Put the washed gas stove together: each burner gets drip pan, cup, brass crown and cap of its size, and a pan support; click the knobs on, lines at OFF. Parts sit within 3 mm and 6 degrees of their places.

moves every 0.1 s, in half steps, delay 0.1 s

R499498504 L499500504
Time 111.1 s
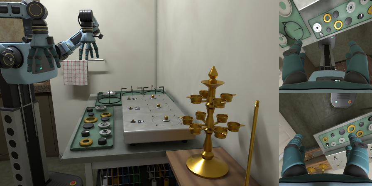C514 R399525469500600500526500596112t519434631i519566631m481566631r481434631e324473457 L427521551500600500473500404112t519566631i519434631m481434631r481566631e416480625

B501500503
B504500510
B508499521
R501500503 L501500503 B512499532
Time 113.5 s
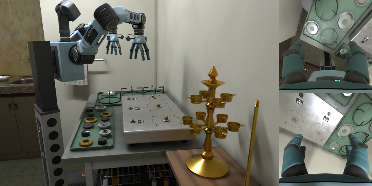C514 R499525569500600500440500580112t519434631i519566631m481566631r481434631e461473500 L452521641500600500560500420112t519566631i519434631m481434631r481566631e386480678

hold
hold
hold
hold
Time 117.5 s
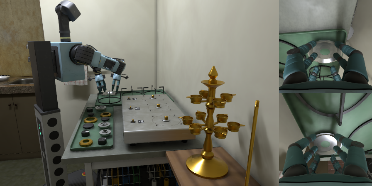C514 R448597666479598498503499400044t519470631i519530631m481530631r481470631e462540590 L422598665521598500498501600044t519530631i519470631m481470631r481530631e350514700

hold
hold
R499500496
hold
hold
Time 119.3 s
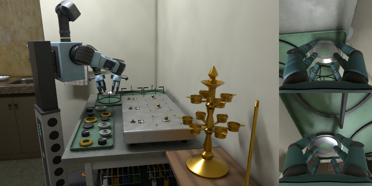C514 R448599666479598499503500400044t519470631i519530631m481530631r481470631e462542589 L422599665521598500498500600044t519530631i519470631m481470631r481530631e350514700

R493532496 L499534496e510528501
R491524497 L503524497e510522501
R488514498500502500500 L509514497e512510502
R486504497 L513504498e515506501
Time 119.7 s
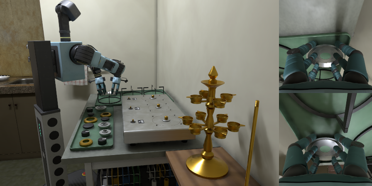C514 R446603665479598499503500400044t519470631i519530631m481530631r481470631e461543589 L422604665520598501497500600044t519530631i519470631m481470631r481530631e351518700

R484504497 L513500498
L511500499
hold
R489502496
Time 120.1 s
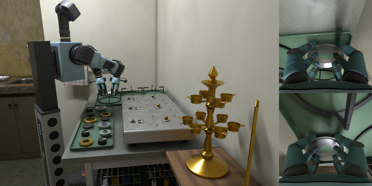C514 R446604665480598500501500400045t519470631i519530631m481530631r481470631e460544589 L424604665520598501497500600045t519531631i519470631m481470631r481530631e353518700

hold
Rt499499500 Lt499500500
hold
Rt498500500 L505498497
R491492497 L505488497
R491476497 L505474497t499500500
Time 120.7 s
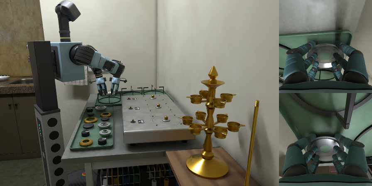C514 R445604665481598500501500400046t519469631i519531631m481530631r481470631e461544589 L424604665520598501497500600045t519531631i519469631m481470631r481530631e353518700

R496452494 L508450494
R504426489 L514426490t499499500
R525402477t499502501 L535402476i500503500
R549388461 L559390461e554450495
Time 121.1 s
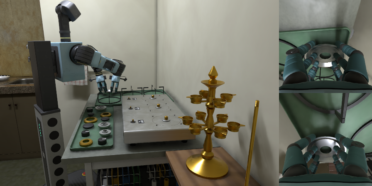C514 R445598665480598499501500400047t518468631i519531631m481530631r481470631e462542588 L424598664520598501497500600048t519531631i519467631m481470631r481530631e352516700

R578394442 L587396442i500504500e597450486
R600412426t500503500 L611414427e629450473
R615440414499498502500t500503499i500498499 L627440416t500498500
R624460406 L635460410i500505500
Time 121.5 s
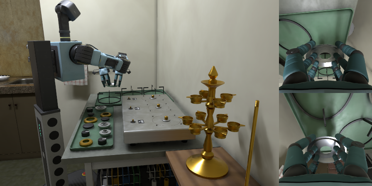C514 R456583658480598500501500400047t518468632i519532631m481530631r481470631e472537582 L435583658520598501497500600048t518532631i519467631m481469631r481530631e363509698

R629474404 L639474405i500505499
R629480404t500503499 L639480405501498498500i500506499
R629482404i500498500 L640484403t500498499
R630482402 L640484403i500507499
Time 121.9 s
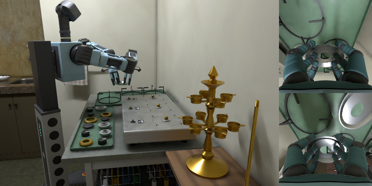C514 R477578645479598500502500400047t519468631i519531631m481530631r481470631e482536569 L456578644520598501497500600047t518531631i519467631m481469631r481530631e387507690

R630484402 L640486403
R626484405t499504500 L638486407i500507499
R615486414i500497500 L625488415i500508499
R597490425 L608492428t499497500
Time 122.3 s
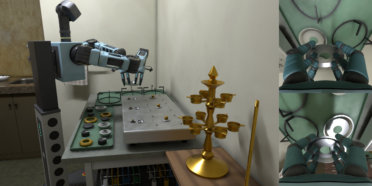C514 R498576631479598500502500400047t519468631i519531631m481530631r481470631e488533557 L477576630519598501497499600047t519531631i519468631m481469631r481530631e406509674

R574494442 L583496446
R552498458t499505499 L561500461i500508498
R530502474 L539502477t500497500i500509498
R511504485500498500500 L523504489
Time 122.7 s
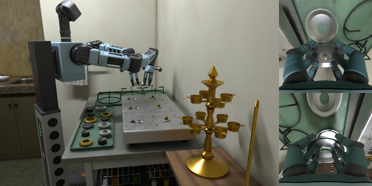C514 R513575620479598500502500400047t519469631i519531631m481530631r481470631e490531552 L492575620519598501497500600047t518531631i519468631m481470631r481530631e416512658

L512504496
R495500496i500496499 Li500509499
Rt499505499
hold
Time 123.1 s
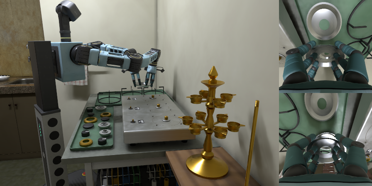C514 R515576619479598500502500400046t519469631i519531631m481530631r481470631e490531552 L495576618520598501497500600046t519531631i519469631m481470631r481530631e417513655

hold
B500498497
Rt499506500 B500493489
Ri500496499 Li500510499m500499501 B501486476
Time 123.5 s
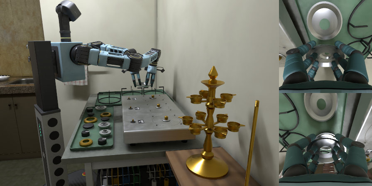C514 R516576618480598500502500400046t519469631i519531631m481530631r481470631e490531551 L495576617520598501498500600046t519531631i519469631m481470631r481530631e417513655

B501479463
B501472451
B501466442
Ri500495499 B501461434
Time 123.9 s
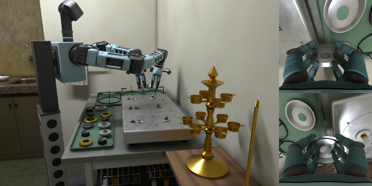C514 R526576594480598502490500400046t519469631i519531631m481530631r481470631e492531533 L506576595520598498509500600046t519531631i519469631m481470631r481530631e430513644

B500458427
Lm500498500 B500455423
Ri500495500 Li500510498 B500454421
B500454422
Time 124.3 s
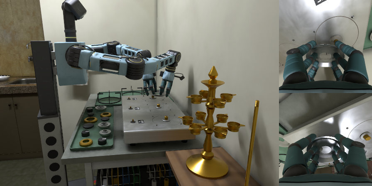C514 R538576545481598507469500405046t519469631i519531631m481530631r481470631e492531495 L518576551520598494530500595046t519531631i519469631m481470631r481530631e454513616

B500456424
Rt498506499 Lm500497501 B500459428
Li500510499 B500463435
Ri500495499 L502498507t500497500 B500467444
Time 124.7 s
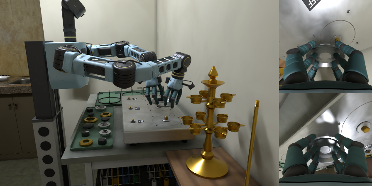C514 R538576495482598511449501414045t518469631i519531631m481530631r481470631e482531456 L520576505518598490551499586045t519531631i519469631m481470631r481530631e472513582

B501473454
Li500511498 B501480466
B501488478
Rt499506498 Li500512498m500497500
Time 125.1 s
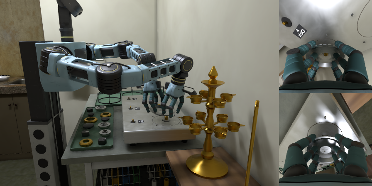C514 R533576467484598513438501421045t518469631i519531631m481530631r481470631e472531433 L517576479516598488561499579045t519530631i519468631m481470631r481530631e479513559

Rt500506498
hold
R492498506
hold
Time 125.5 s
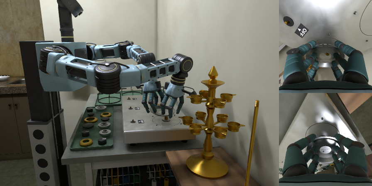C514 R533576467484598513438500422045t519469630i519530631m481530631r481470631e470531431 L517576479516598488561500579045t519530631i519469631m481469631r481530631e480513557

Rt499507499
hold
Rt499507500 Lt499498499i500512497
hold
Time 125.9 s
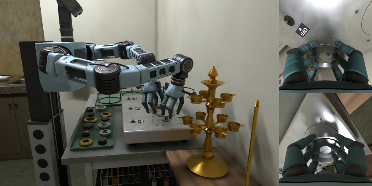C514 R533576466484598513438500422045t519469630i519530631m481530631r481470631e470531431 L516576478516598488562499579045t519530631i519469631m481469631r481530631e480513556

hold
hold
Li500511498r500500499
Lt500497500m500498501
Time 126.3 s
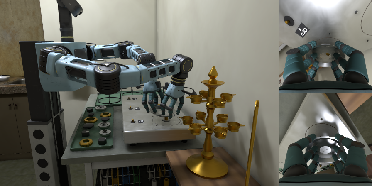C514 R533576466484598513438500422045t519469631i519531631m481530631r481470631e470531431 L516576478516598488561500579045t518531631i519470631m481469631r481531631e480513557

hold
R492492506 L503496503
R492486506 L504488501r500500501
R499486502499500502500 L513488500t500497500
R513492498 L527494496500500500500i500511499
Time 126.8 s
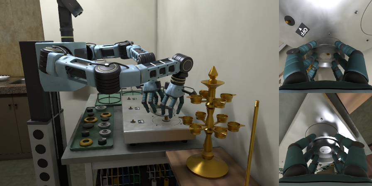C514 R533575466484598513438500422045t519469631i519531631m481530631r481470631e470531431 L516576478516598488561500579044t519531631i519470631m481470631r481531631e480513557

R520502496499502502500 L534504494500502500500
R520512498 L533514496
R513516500 L524518497
R503514503 L515516501i500511499
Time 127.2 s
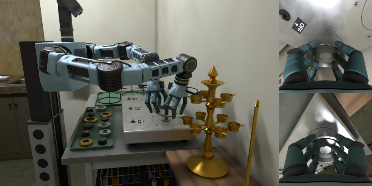C514 R537576465484598513437500422045t519469631i519531631m481530631r481470631e472529434 L520576477516598487563500578045t519531631i519470631m481469631r481530631e479514554

R496508505t498507498 L508510501i500510498
hold
hold
hold
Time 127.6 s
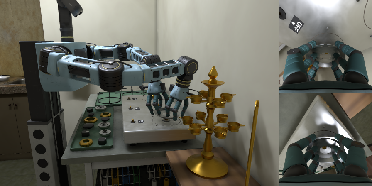C514 R537578464484598513437500423045t518470631i519531631m481530631r481470631e473530435 L521578477516598487563500578045t519531631i519470631m481469631r481530631e479515553

Rt499507499 L505500504
hold
Lt499497499
R491498508 L503502505r500500499
R490504511 L501506509
R489514515t500507499 L501516511
R488528517t500507500 L502530513r500501500
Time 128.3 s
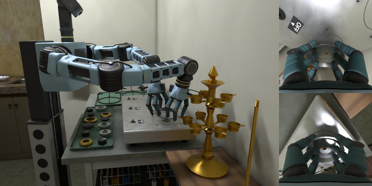C514 R537579465484598513437500423045t518470631i519531631m481530631r481470631e473530435 L521579477516598487563500578044t518530631i519469631m481469631r481530630e479516553

R489532515 L502534513
R489528513 L503530509m500498500
R491518509t499506499 L503520505r500501501
R491510508 L503512503
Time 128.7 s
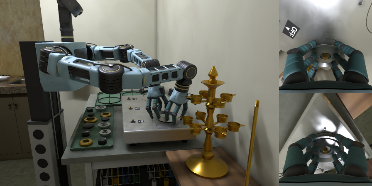C514 R537584466484598513437500423044t519470631i519531631m481530631r481470631e472532436 L521584479516598487563500578044t518530631i519470631m481469631r481531630e480518555

R494504504 L500504506
R500502500 L494502511t500497500i500510497
R503500497 L492500512r500500501
Ri500496499 Li500509498m500499501
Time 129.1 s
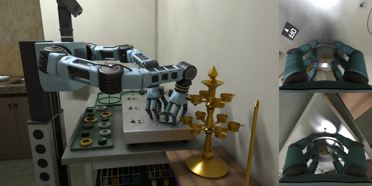C514 R537584466484598513437500422043t519471631i519530631m481530631r481470631e472532436 L520584479516598487562500578042t518530631i519472631m481469631r481531631e480518555

Rt499504500
Rt499502500i500499500 Lt501500500i500503499
Rt500501500 Lt501501500i500501500
Rt500499500i500502501 Li500499501m500500499
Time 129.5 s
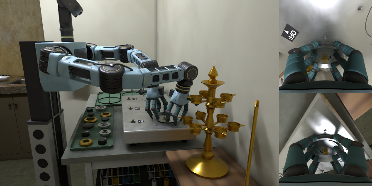C514 R538584465484598513437500422038t517473631i519527630m481530631r481470631e473532437 L520585480516598487562500578035t519528631i519476629m481469632r481531632e480518556

Ri500503501 Lt500502501i500498501
Rt501498500 Li500497501m500501500
Ri500503500 L499500504i500497500m500501500r500500499
Rt501498500 L500500506t500502500i500497500
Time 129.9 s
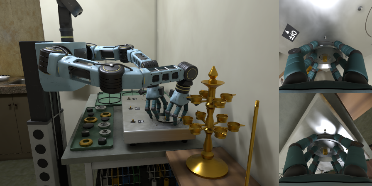C514 R538584465484598513437500422040t518472631i519529631m481530631r481470631e473532437 L520584480516598488562500578039t519529631i519474631m481469631r481531632e480518556

Rt500498500i500503500 Lt500503500i500497500
Rt500498500i500501500 L500500506
Rt500498500 Li500498500
Rt500498501
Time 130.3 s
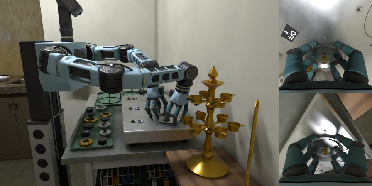C514 R538584465484598513437500422044t518471631i519531631m481530631r481470631e473532437 L520584480516598488562500578044t519531631i519470631m481469631r481531631e480518557

Rt500498501
hold
Lt500508500i500493500m500494500r500506500
R499496502t500498500 L499494504t499522499i500478500m500482500r500518500
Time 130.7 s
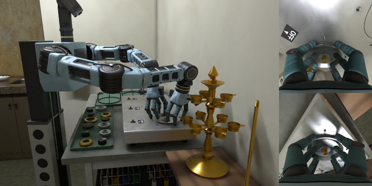C514 R538584465484598513437500422045t519470631i519531631m481530631r481470631e473532437 L520584481516598488562500578046t519531631i519469631m481469631r481531631e480518557

R499488502 L497488503t499537497i500467499m500471500r500529500
R499478502 L497476503t500533497i500468499m500470500r500530500
R494468500t500501500 L497468508t500516499i500482499r500528498
R477456494499498497500t500501500 L505454523t501501501m500486498r500520497
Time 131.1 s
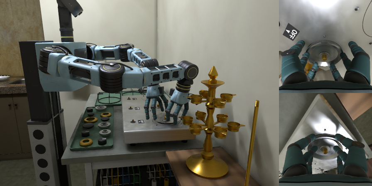C514 R538582465483598513437500422047t519468631i519531631m481530631r481470631e473531437 L520583481516598488562500578112t518569629i519436631m481441632r481557633e480517557

R451448482499494497500 L515444545m500496499r500506499
R415444465494484492500 L530448582501500503500r500499500
R383444453490470486500 L545464618503502503500
R360446445487458481500 L555480645503502503500
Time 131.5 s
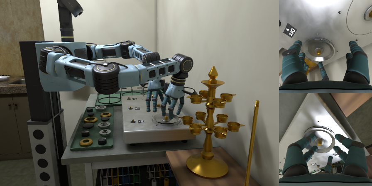C514 R531575462486598511441500419046t519469631i519531631m481530631r481470631e469530429 L523575488516598488562500578112t519567631i519433631m481434631r481567631e482513563

R352450445486452479500 L559494659504502506500
R363456448487458481500 L557502664504502506500
R380466454490466486500 L555506666506504506500
R406476465494478494500 L550508668506504506500
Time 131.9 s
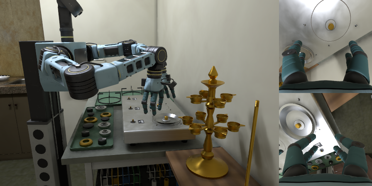C514 R510567453497600502461501408046t519469631i519531631m481530631r481470631e453529409 L532574512513599489563500577112t519567631i519433631m481434631r481566631e484512581

R430486475 L545510669506504506500
R457494484500494500500 L536510672506502506500
R477500492 L529510672506502506500
R488504498 L520508673508502507500
